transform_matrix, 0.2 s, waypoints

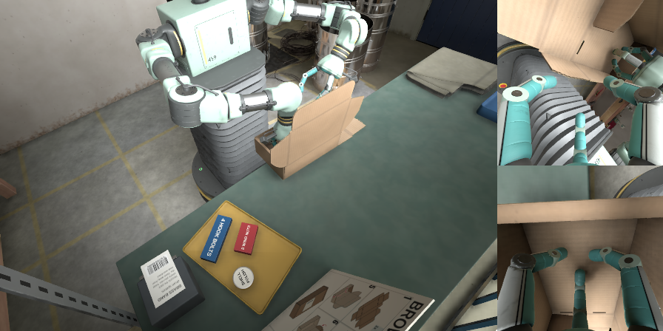R 505 -21 795, 2 -1 -100, -82 57 -2, 36, tips 0 -30 145, 21 12 144, -20 11 144. L 414 188 879, -1 -66 -75, 85 -40 34, 81, tips 0 48 146, 42 -24 147, -42 -24 147. Base. Camera 954 -430 1503, -54 30 -78, 59 80 -10
right matrix: -0.572 -0.820 0.024 0.505 -0.820 0.572 -0.009 -0.021 -0.006 -0.025 -1.000 0.795; gripper: 0.036; thumb: 0.000 -0.030 0.145; index: 0.021 0.012 0.144; middle: -0.020 0.011 0.144
left matrix: 0.528 0.849 -0.006 0.414 0.637 -0.401 -0.659 0.188 -0.562 0.344 -0.752 0.879; gripper: 0.081; thumb: 0.000 0.048 0.146; index: 0.042 -0.024 0.147; middle: -0.042 -0.024 0.147
base: 0.000 0.000 0.000

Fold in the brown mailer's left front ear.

right matrix: -0.566 -0.824 -0.001 0.501 -0.824 0.566 0.000 -0.020 0.000 0.001 -1.000 0.783; gripper: 0.047; thumb: 0.000 -0.031 0.146; index: 0.027 0.015 0.146; middle: -0.027 0.015 0.146
left matrix: 0.545 0.837 -0.050 0.411 0.575 -0.417 -0.704 0.188 -0.610 0.355 -0.709 0.864; index: 0.043 -0.025 0.146; middle: -0.042 -0.024 0.146
